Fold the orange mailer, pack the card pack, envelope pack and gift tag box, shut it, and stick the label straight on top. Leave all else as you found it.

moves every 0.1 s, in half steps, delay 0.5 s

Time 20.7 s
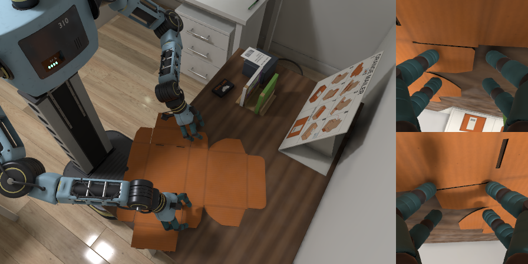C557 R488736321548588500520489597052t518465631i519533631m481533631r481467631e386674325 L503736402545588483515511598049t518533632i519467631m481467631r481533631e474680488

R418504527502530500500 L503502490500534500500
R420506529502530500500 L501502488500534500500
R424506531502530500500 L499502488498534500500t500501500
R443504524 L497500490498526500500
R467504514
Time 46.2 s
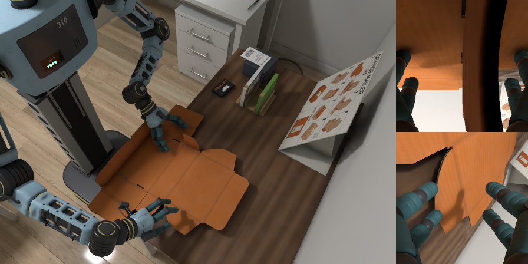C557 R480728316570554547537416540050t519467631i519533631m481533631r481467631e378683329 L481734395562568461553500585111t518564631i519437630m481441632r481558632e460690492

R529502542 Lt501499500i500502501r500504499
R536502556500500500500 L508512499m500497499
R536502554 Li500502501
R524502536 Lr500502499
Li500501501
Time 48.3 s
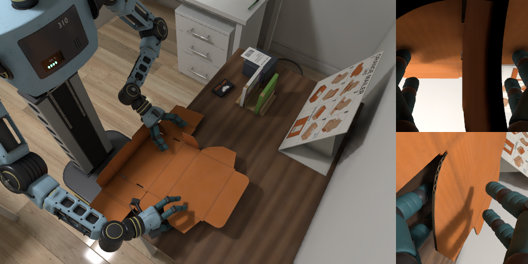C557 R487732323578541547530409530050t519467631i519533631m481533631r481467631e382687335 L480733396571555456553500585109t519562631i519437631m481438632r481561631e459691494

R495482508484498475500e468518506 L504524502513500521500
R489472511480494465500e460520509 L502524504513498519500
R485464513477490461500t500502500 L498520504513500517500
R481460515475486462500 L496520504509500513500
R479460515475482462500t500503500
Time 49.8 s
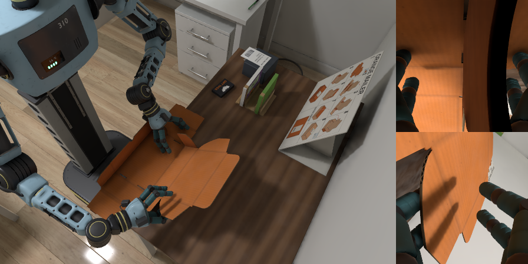C557 R479718329583517554478422559038t519470631i519524629m481523630r481474630e369693339 L482737395554577466552501585109t517563631i519437631m481438632r481561631e462690489

R456476531483486485500t500497500i500509501m500510501r500492500 L496518506
R454480533481490485500t500497500r500493500e450502503
R452484535481494485500i500504500m500504500
R452488535483498485500t500502500
R450494533485500481500
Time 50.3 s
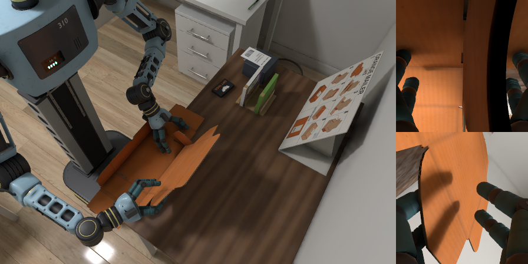C557 R471711334578511562459433563038t519469631i519524630m481524631r481475631e363694340 L482737395554577466553501585109t517563631i519437631m481438632r481561631e462690489

R452498531484500477500t500504500
R465502522489500481500
R481500513t500504499
hold
Rt500504499
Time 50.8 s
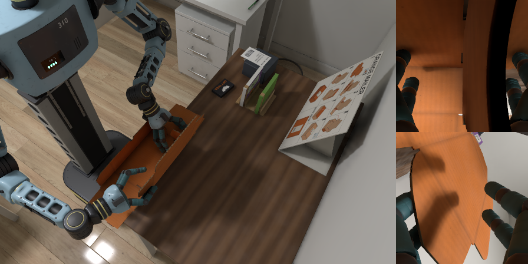C557 R462707340576511564450447568053t518464631i519533631m481533631r481468631e352695342 L482737395553577466553501585109t516563631i519437631m481438632r481561631e463690489

hold
hold
Rt500503500 Lm500504500r500493501
Lm500517504r500482504
Lm500518504
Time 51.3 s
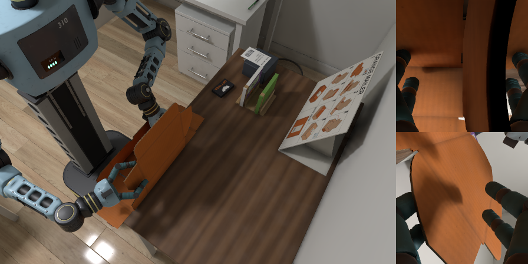C557 R457707344577507563445456571050t518466631i519533631m481533631r481467631e348696346 L482737395553577466553501585109t516562631i519437631m481438632r481561631e463690489

Lm500518503r500482502
Lm500518501r500482501
Lm500518500r500482500
Lm500518499r500482499
Lm500517498r500483498
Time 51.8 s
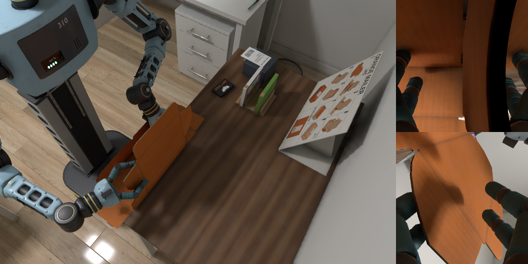C557 R457707344577507563445456571050t518467631i519533631m481533631r481467631e348696346 L482737395553577466553501585109t516562631i519437631m481450635r481549634e463690489

Rt501503500 Lm500517497r500483497
Lm500517496r500483496
hold
hold
Rt500502500
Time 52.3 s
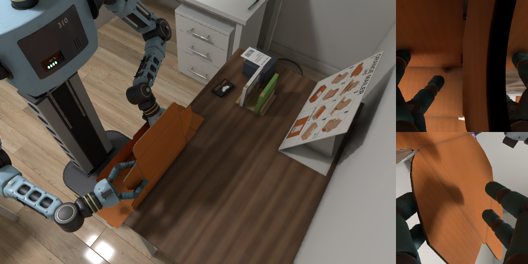C557 R457707344577507563445456571049t518467631i519533631m481533631r481467631e348696346 L482737395553577466553501585110t516562631i519437631m481475635r481524634e463690489

hold
hold
Rt499501500
hold
hold
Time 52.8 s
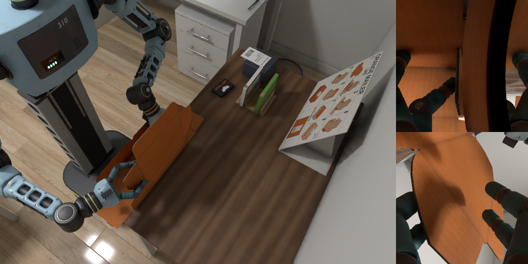C557 R457707343577507563445456571049t519468631i519533631m481533631r481467631e348696346 L482737395553577466553501585110t516562631i519437631m481491631r481509631e463690489

hold
Lm500508496r500492496
Lm500514493r500488494
Lm500515492
Lm500515492
Lm500515492
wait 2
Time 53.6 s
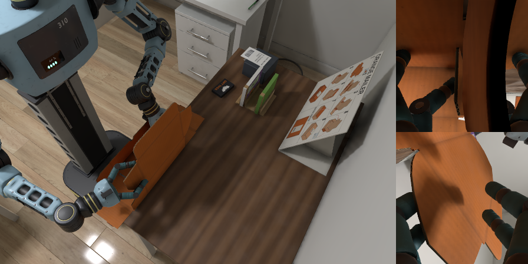C557 R457707344577507563445456571049t518467631i519533631m481533631r481467631e348696346 L482737395553577466553501585110t516562631i519437630m481492631r481508630e463690489

hold
Rt501501500
hold
hold
R501502478503498510500
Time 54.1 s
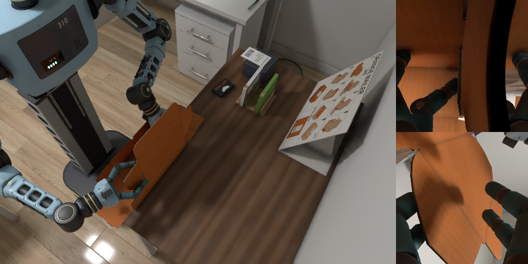C557 R457707344577507563445456571050t519467631i519533631m481533631r481467631e348696346 L482737395553577466553501585110t516562631i519437630m481494630r481508630e463690489

R503508456503496518500
R503522448496494524500
R501538456484490525500
R500550472474486524500t499500500
R497558482467484522500t499499500
R497562488465482522500
R495564490463482520500
R495566492463482520500
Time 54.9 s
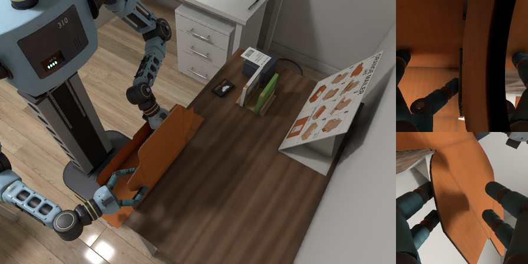C557 R457710337574516566448452570049t519468631i519533631m481533631r481467631e351694340 L482737395553577466553501585110t516562631i519436630m481494630r481508630e463690489

R493562492465484522500
R490544501480496525500
R485520509496512528500
R481504515510524529500
R477498520516528531500e460492497
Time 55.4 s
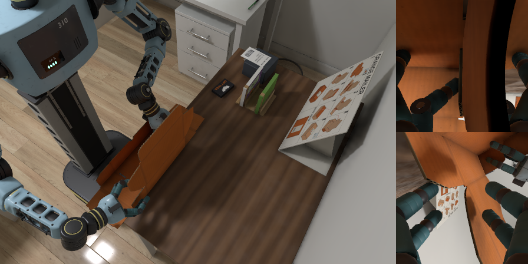C557 R456723334561541567445461574050t518467631i519533631m481533631r481467631e356690334 L482737395553577466553501585110t516562631i519436630m481494630r481508630e463690489

R477496520518528531500
R474496524518526533500
R468496530516522533500
R464496536514516533500t501501500
R467498544514512529500
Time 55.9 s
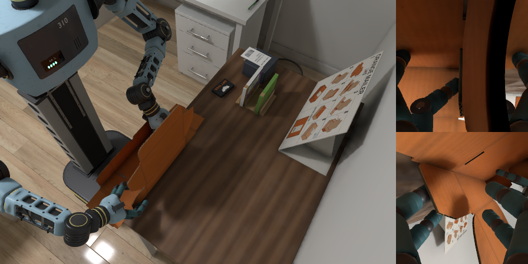C557 R453729335556555562458454578050t518467631i519533631m481533631r481467631e353689332 L482737395553578466553501585110t516562631i519436630m481494630r481508630e463690489

R473498548516512527500
R483498553518516523500t500502499
R494498557517522521500
R504498558515526519500
R514498557513528515500t500501500
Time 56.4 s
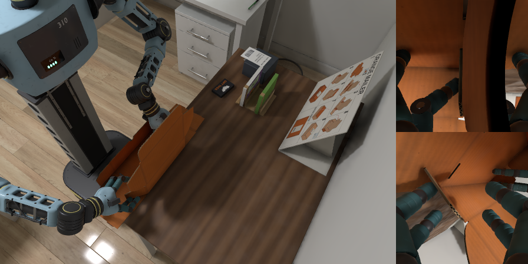C557 R447728341552561560482439577051t519466631i519533631m481533631r481467631e346686331 L482737395553578466553501585110t516562631i519436630m481494630r481508630e463690489

R524498555509526511500
R529500552503524508500t500500501
R537500546500524506500t500499500
R543500541498522504500t500499500
R550498531496522504500
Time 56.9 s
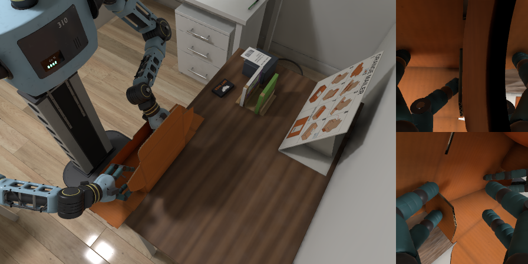C557 R445728351552562559504430571049t519468630i519533631m481533631r481467631e342687333 L482737395553578466553501585110t516563631i519436630m481494630r481508630e463690489

R554498525496522504500
R555498516496522504500
R555498508496520502500r500502501
R540500505498514502500
hold
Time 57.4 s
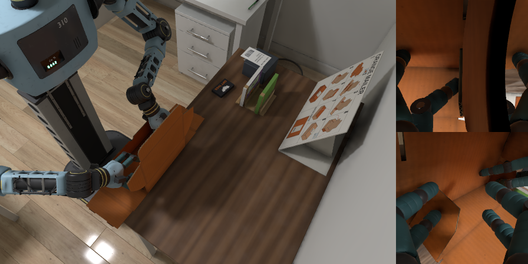C557 R453728360558564550519430569050t519467631i519533631m481533631r481466631e345690337 L482737395553578466553501585110t516562631i519436630m481494630r481508630e463690489

R508500501
Rr500501500
hold
hold
R476500498500492498500r500501499
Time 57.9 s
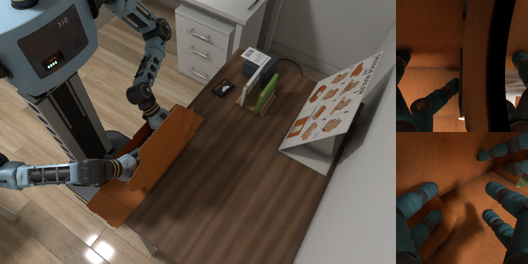C557 R462728362562567542528432567050t519467631i519533631m481533631r481467632e352694340 L482737395553578466553501585110t517562631i519436630m481494630r481508630e463690489

R451500493502482496500
R433500482504476494500
R428500473504472494500
R433500458506470494500r500499500
R438500448506470496500
R438496444514484501500
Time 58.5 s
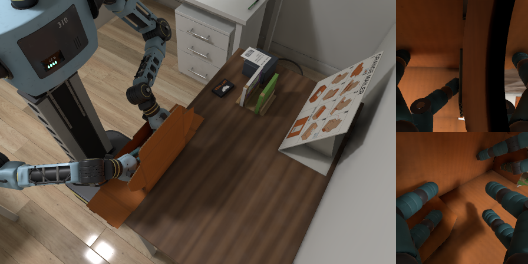C557 R459728361561566543526431568050t519467631i519533631m481533631r481468631e349693339 L482737395553578466553501585110t517562631i519436630m481494630r481508630e463690489

R434492446521500511500
R430490448527514518500
R426490449528520522500
R427490451530522524500
R425490455528520522500
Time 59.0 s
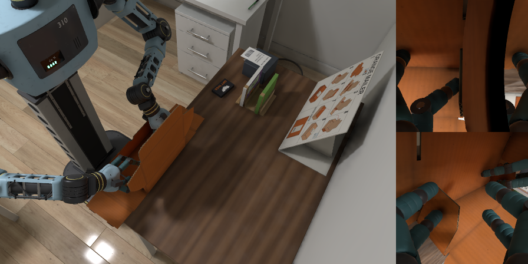C557 R446728353554562556512428568050t519467631i519533631m481533631r481468631e341686333 L482737395553578466553501585110t517562631i519436630m481494630r481508630e463690489

R420492477521516519500
R414494506515510513500
R410496534509506507500
R409498554
R426500567
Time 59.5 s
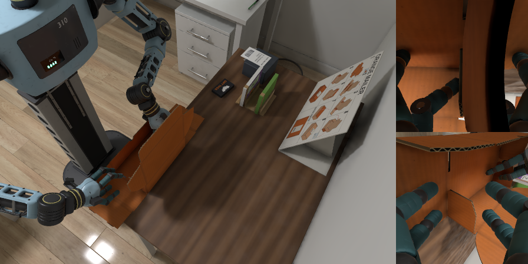C557 R431726343553559561530419551050t519467631i519533631m481533631r481468631e330679331 L482737395553578466553501585110t517563631i519436630m481494630r481508630e463690489

R451500575
R487500575
R517498569
R539498540502496500500
R551498509500494500500
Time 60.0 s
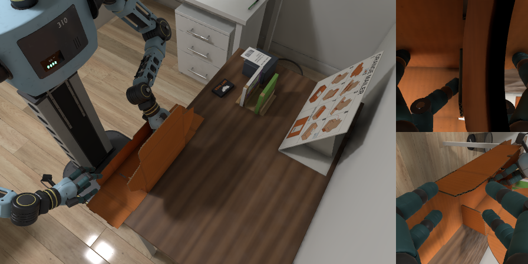C557 R414725348553558562537418544050t519467631i519533631m481533631r481468631e315670335 L482737395553578466553501585110t517563631i519436630m481494630r481508630e463690489

R557500482500494500500
R558500474500494500500
R561500476500492500500
R563498482500490500500
R566498492500488500500r500499500
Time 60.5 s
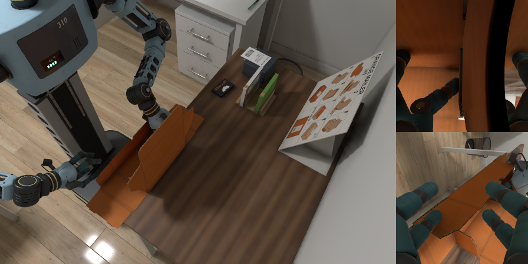C557 R416725359552557563536418544050t519467631i519533631m481533631r481468631e315671336 L482737395553578466553501585110t517563631i519436630m481494630r481508630e463690489

R564498500498488500500
R565500510498488500500
R563500516498490500500
R558498528500490500500r500500501
R551498539500490500500
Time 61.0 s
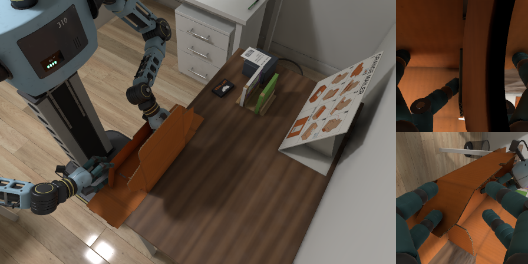C557 R427725355548557567534418546050t519467631i519533631m481533631r481467631e328679333 L482737395553578466553501585110t517563631i519436630m481494630r481508630e463690489

R541500547500492500500
R534500554500492500500r500501500
R526500558500492500500
R518498559500492498500
R509500546
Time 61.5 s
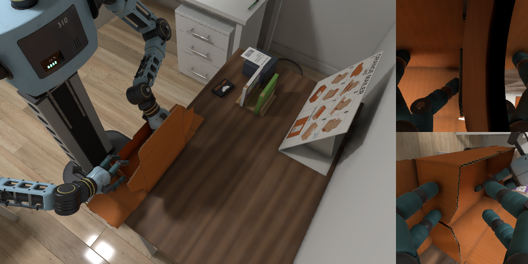C557 R439725358542557570530418549050t519467631i519533631m481533631r481466631e341686332 L482737395553578466553501585110t517563631i519436630m481494630r481508630e463690489

Rt500502501
R501498512500500500500
hold
R500500502
hold
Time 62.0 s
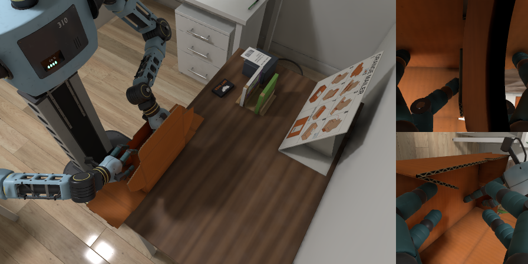C557 R444725369539557572527418551050t519466631i519533631m481533631r481467631e347689334 L482737395553578466553501585110t517563631i519436630m481494630r481508630e463690489

Rt500500499
hold
R498500502
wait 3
R497498478500502500500
R491498456500504500500
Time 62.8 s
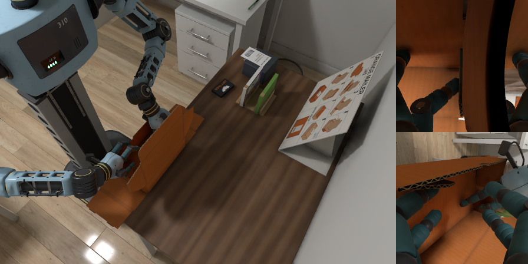C557 R444725370539557572527418551049t519467631i519533631m481533631r481467631e347689335 L482737395553578466553501585110t517563631i519436630m481494630r481508630e463690489

R482500439500506500500
R474500438500508500500
R468500436500508500500
R460500439498510500500t500499500
R434506442494512498500
